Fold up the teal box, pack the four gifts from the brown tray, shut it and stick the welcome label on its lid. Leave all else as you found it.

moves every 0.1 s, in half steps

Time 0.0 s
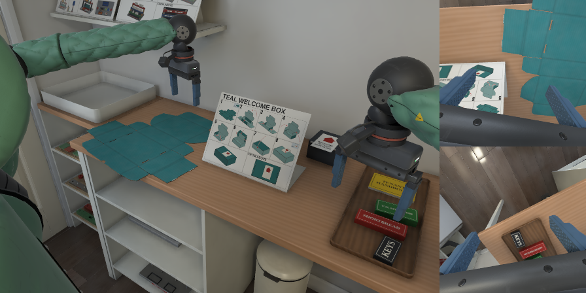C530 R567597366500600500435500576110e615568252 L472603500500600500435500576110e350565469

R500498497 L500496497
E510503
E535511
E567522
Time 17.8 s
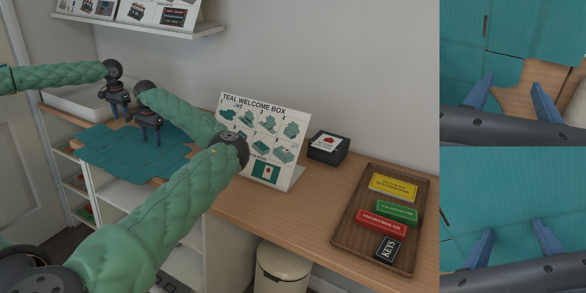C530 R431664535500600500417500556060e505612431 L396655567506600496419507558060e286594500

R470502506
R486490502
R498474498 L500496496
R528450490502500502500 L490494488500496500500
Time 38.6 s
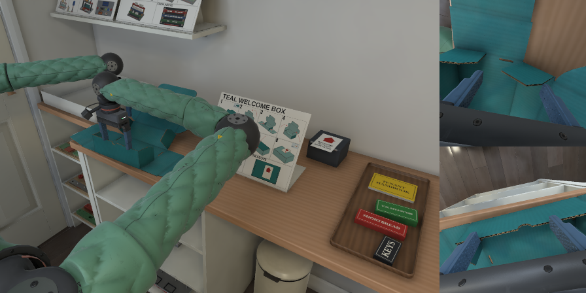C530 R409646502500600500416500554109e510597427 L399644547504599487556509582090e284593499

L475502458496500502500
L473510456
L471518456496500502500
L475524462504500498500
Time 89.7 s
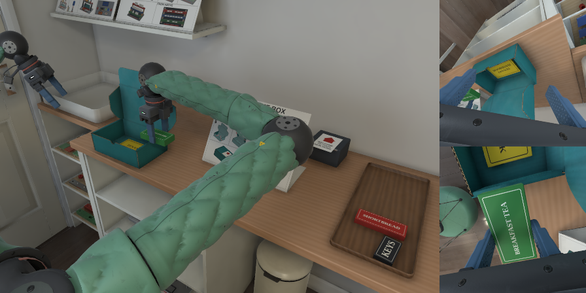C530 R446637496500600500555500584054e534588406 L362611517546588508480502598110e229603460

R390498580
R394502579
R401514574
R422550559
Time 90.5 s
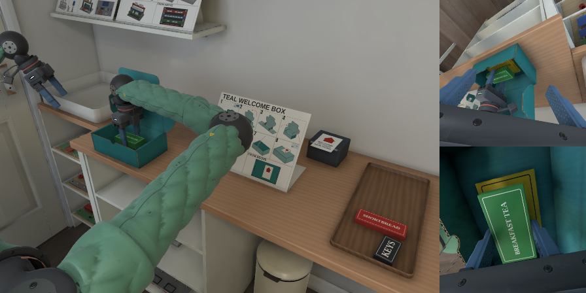C530 R417656519500600500555500584054e507598429 L362611517546588508480502598110e230603460

R502536496
R500514497
R500504497
hold
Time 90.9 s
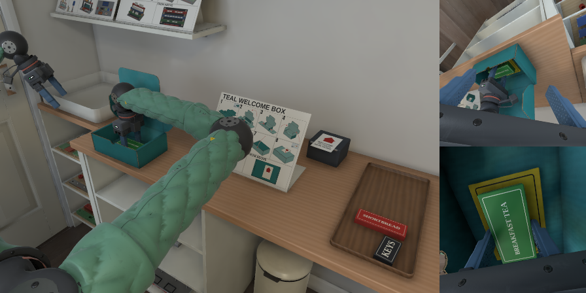C530 R417661519500600500555500584054e507601429 L361611517546588508479502598110e229603460

hold
R503498498500500500510
R503498498500500500509
hold
hold
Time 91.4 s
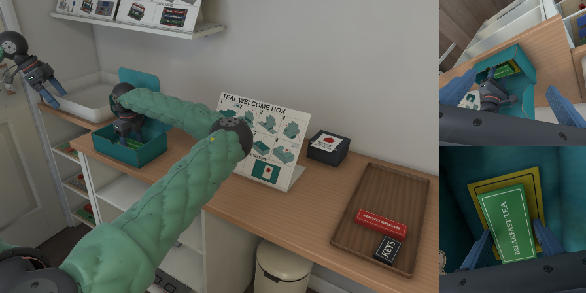C530 R417661519500600500555500584063e507601429 L362611517546588508480502598110e229603460

R500490497
R500462497
R502428496
R509396489
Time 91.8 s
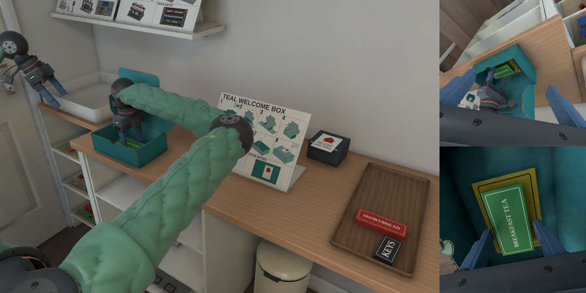C530 R417655519500600500555500584063e507598429 L362611517546588508480502598110e229603460

R525380477
R558404453e543456467
R588438434e575472446
R607476420
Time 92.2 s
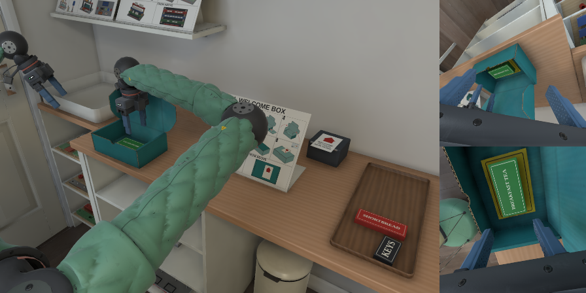C530 R428636510500600501555499584063e517588420 L362611517546588508480502598110e229603460

R611494417
R609502416
R611502415
R612502416
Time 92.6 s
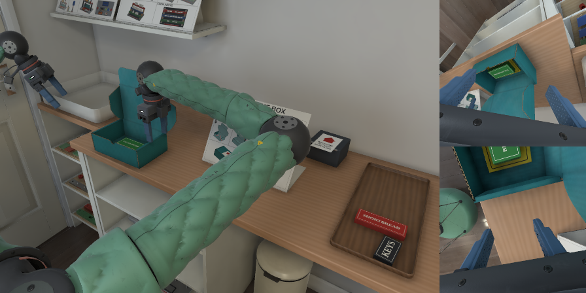C530 R450636493500600501555499584063e538589402 L362611517546588508479502598110e229603460

R617502420e579514408
R623502428e574512405
R626502436e567514405
R628502442e561522407
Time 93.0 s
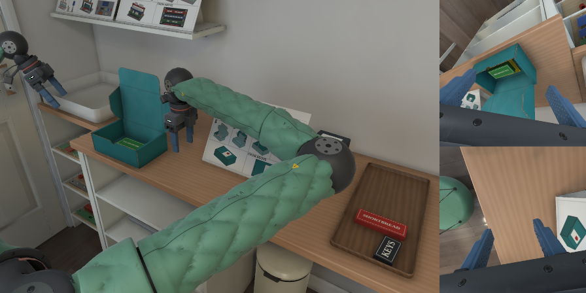C530 R474636478500600501555499584063e554590380 L362611517546588508480502598110e229603460

R629502443500500500513e554520407
R629500446e550520405
R629500446e542516408
R629500446e536518413
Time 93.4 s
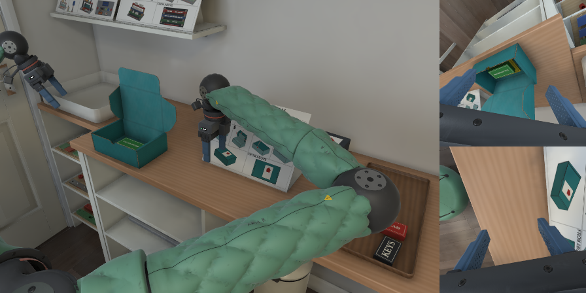C530 R500637467499600501555499584076e565594358 L362611517546588508480502598110e229603460

R630500448e531516413
R627500447e526518417
R627500447499502498500e521514420
R627500447e518516423
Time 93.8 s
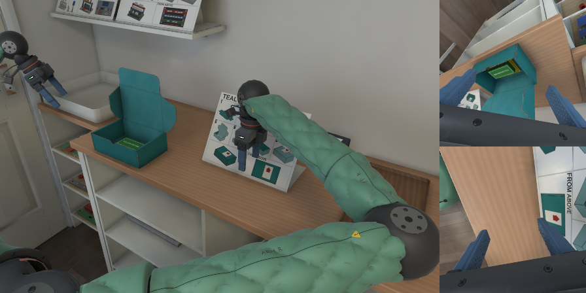C530 R526637456500600501555500584076e571597338 L362611517546588508480502598110e229603460

R630498448e515514425
R629500446e511514430
R631500445e509516434
R632500447e507516441
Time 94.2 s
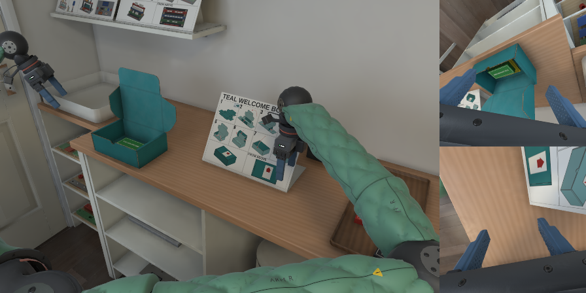C530 R552638445500600500555500583076e573600321 L362611517546588508480502598110e229603460

R629500449e504510450
R626502449e502510452
R627500447e501510457
R629498446e500508463
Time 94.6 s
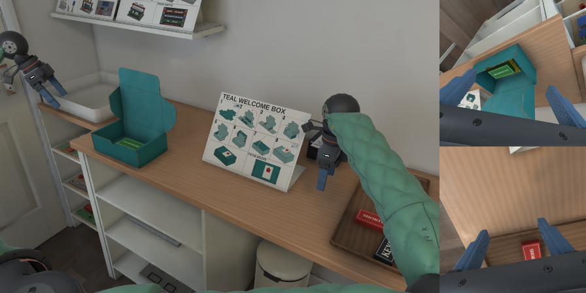C530 R579638434500600500555500583076e573602308 L362611517546588508480502598110e229603460

R627500447e500510473
R627500447500502500500e499504478
R618500452
R575498468
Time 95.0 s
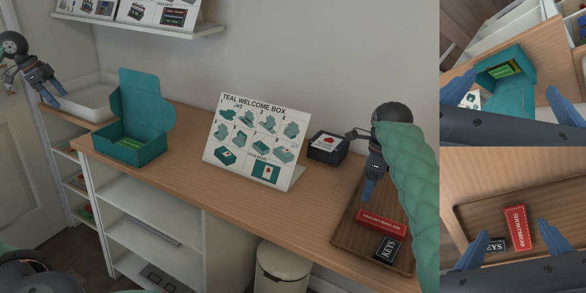C530 R605639423499600501556500583076e573602301 L362611517546588508480502598110e229604460

R526496488
hold
hold
hold
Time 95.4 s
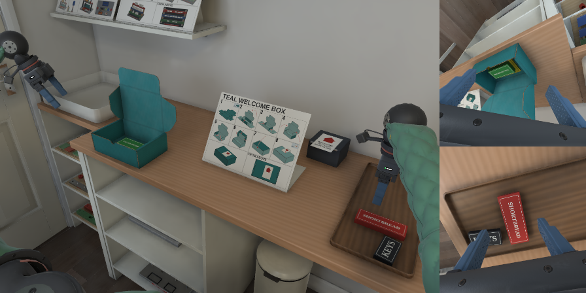C530 R608639421499600500556500583076e573603301 L362611517546588508480502598110e229604460

hold
R497498500
hold
R497498500
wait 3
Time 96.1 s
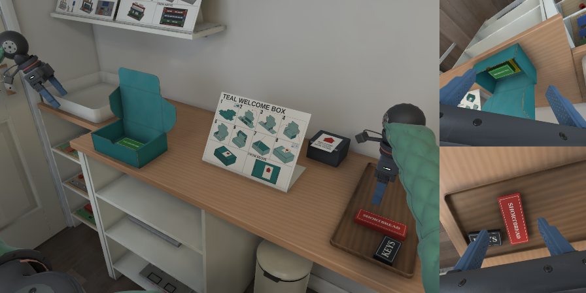C530 R608639422500600500556500583076e573603301 L362611517546588508480502598110e229604460

R513530491
R524566482
R528588480
R521584485
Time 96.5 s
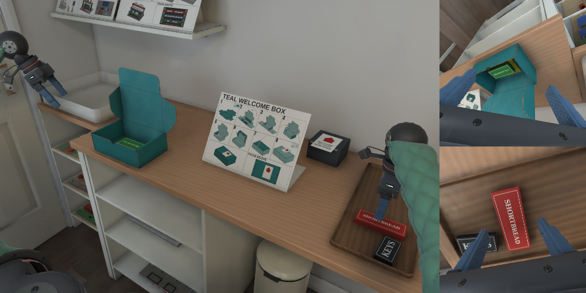C530 R612653419499600500556500583076e573606299 L362611517546588508479502598110e229604460

R510562490
R502536496
R497522500
R497518500
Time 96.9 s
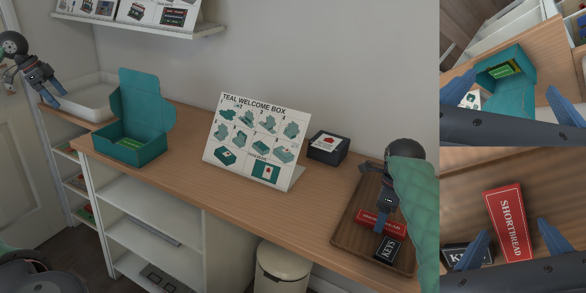C530 R613661418499600500556500583076e573609298 L362611517546588508479502598110e229604460

R497516500
R499512498
R499504498
hold
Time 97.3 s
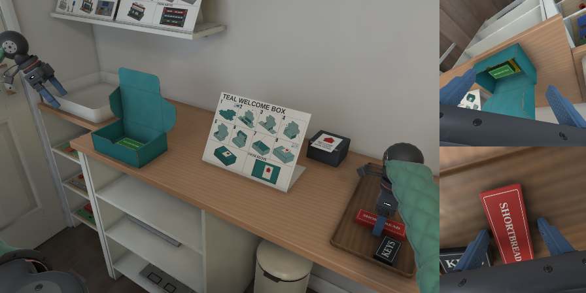C530 R613664418499600500556500583076e573610298 L362611517546588508480502598110e229604460

R499496498500500500466
hold
hold
hold
hold
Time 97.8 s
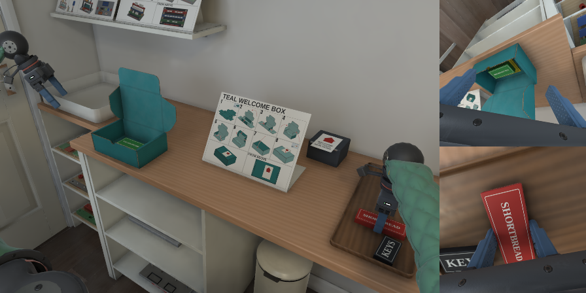C530 R613663418499600500556500583049e573610298 L362611517546588508480502598110e229604460

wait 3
R499494498502500499490
R499474498
R499448498e502484516
R497418500e501476519
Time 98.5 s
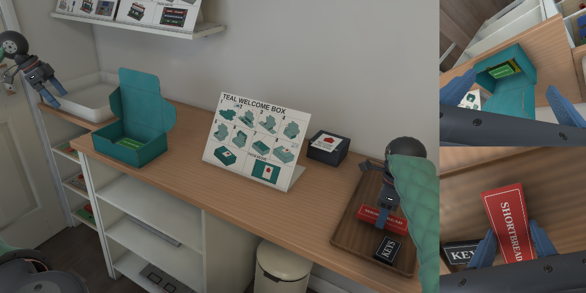C530 R613657418500600501556499583049e573609297 L362611517546589508480502598110e229603460

R496406498e500474517
R496430498
R499468498
hold
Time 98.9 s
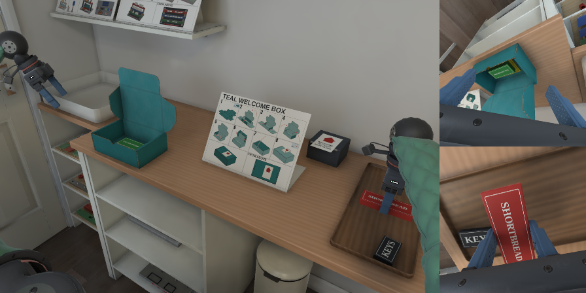C530 R613646418500600501556499583049e573605298 L362611517546588508479502598110e229604460

hold
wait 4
R499496498
hold
hold
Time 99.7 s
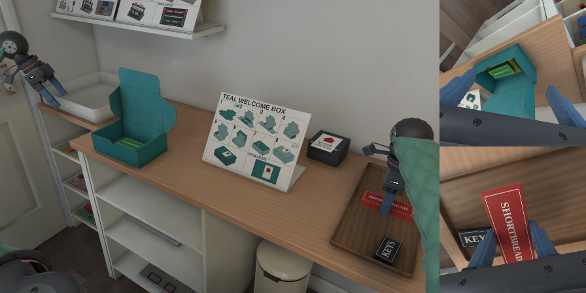C530 R613646418500600501556499583049e573605298 L362611517546588508480502598110e229604460

R464466511
R428442527
R394448542
R378476546e502490540
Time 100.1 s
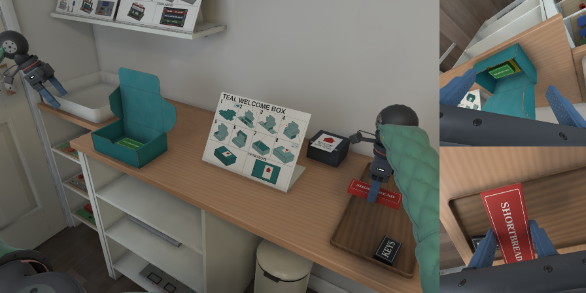C530 R601639423500600501556499583049e573603301 L362611516546589508479502598110e229604460

R370492549498498501500e502490550
R373494550e501490556
R373496550e501496559
R372494548e499492560
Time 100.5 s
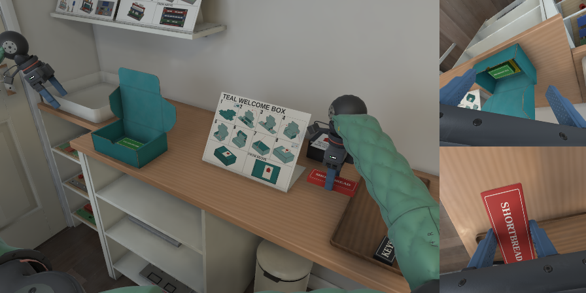C530 R576638434500600500555500583049e573601309 L362611517546589508480502598110e229603460

R372496548e498492568
R372496548e495490575
R372494551
R373494550
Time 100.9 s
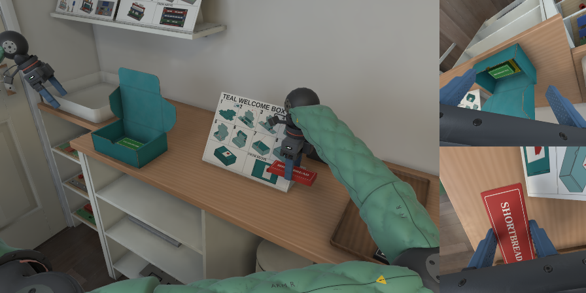C530 R550638445500600500555500583049e573599322 L362611517546588508480502598110e229604460

R372496548
R376496547e484488593
R374494547e478484600
R378494546e475488599
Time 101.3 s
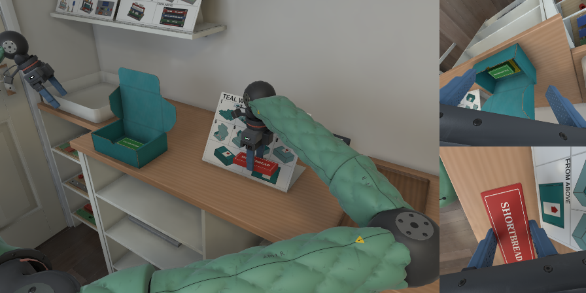C530 R524637457500600500555500583049e570596340 L362611517546588508480502598110e229603460

R378496546501498502500e469490604
R376496547
R375494549
R376494547
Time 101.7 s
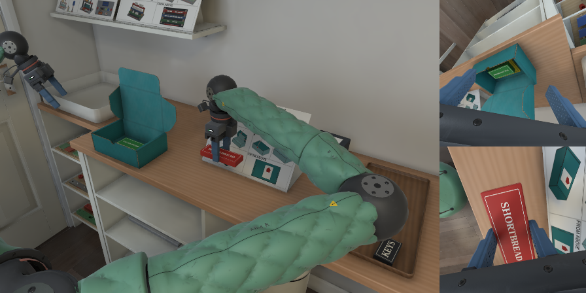C530 R498637467500600500555500584049e564594360 L362611517546588508480502598110e229604460

R376494547e446488610
R374494547e441486609
R378494549e435490608
R377496555e426494613
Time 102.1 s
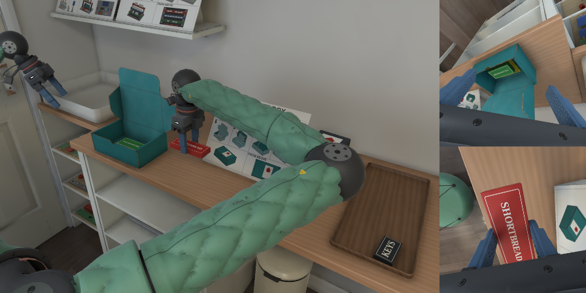C530 R473636479500600500555500584049e553590381 L362611517546588508479502598110e229603460

R384498562
R388498566
R390498573
R393496577
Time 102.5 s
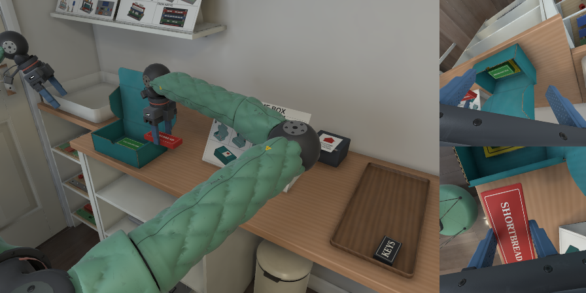C530 R449637493500600500555500584049e537589402 L362611517546588508480502598110e229603460

R393496577
R391498579e389498593
R395502576
R401512574
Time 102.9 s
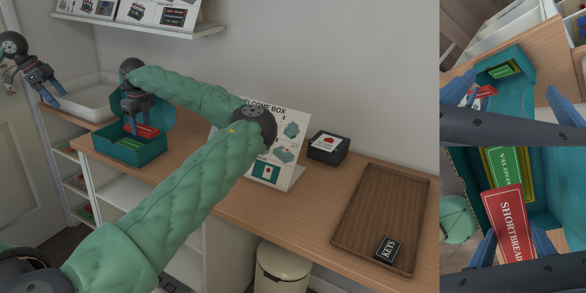C530 R427637511500600500555501584049e517588421 L361611517546588508480502598110e229603460

R425550557
R449584539
R480576517
R497546502
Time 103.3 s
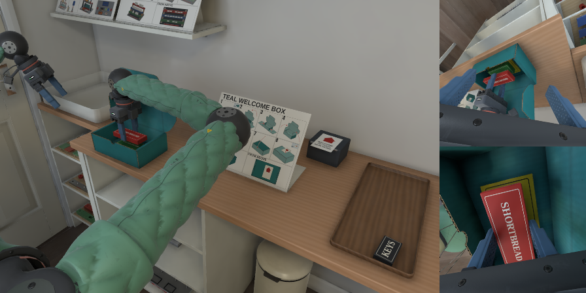C530 R416651520500600500555500584049e505595429 L362611517546588508480502598110e230603460

R502526496
R501522494
R499514498
hold
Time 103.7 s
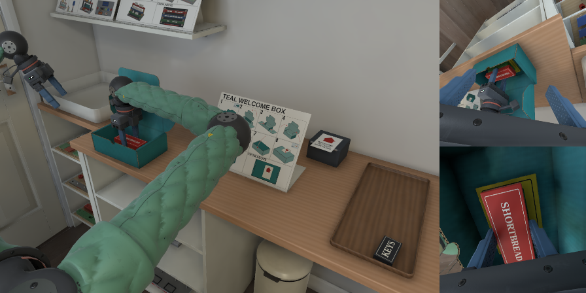C530 R415656520500600500555500584049e505598430 L361611517546588508479502598110e229603460

hold
hold
R502496496
hold
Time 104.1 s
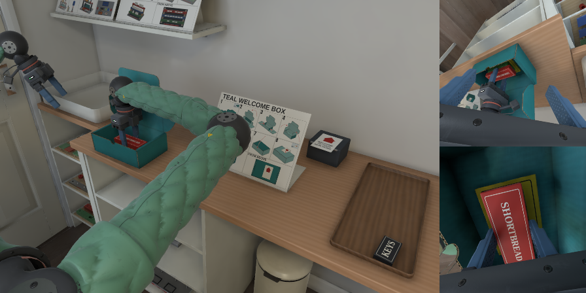C530 R415656520500600500555500584049e505598430 L362611517546588508480502598110e229603460

R502496496
R505496496
hold
hold
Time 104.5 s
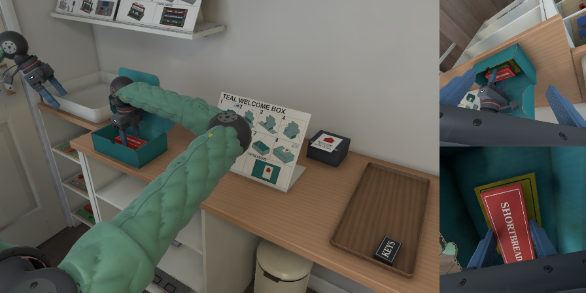C530 R416656520499600500555500584049e506598429 L362611517546588508480502598110e229603460

hold
R500498497500500500510
R500498497500500500509
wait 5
R500496497
R500494497
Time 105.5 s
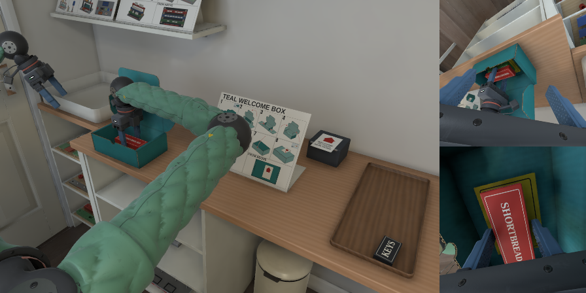C530 R416656520500600500555500584058e506598430 L362611517546588508480502598110e229603460

R500482497
R502464496
R512424489
R527394476
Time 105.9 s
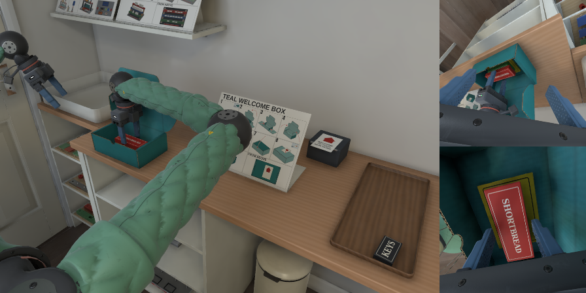C530 R417649519500600500555500584058e506595429 L362611517546588508480502598110e229603460

R559404452
R588442431
R607476420
R612492416
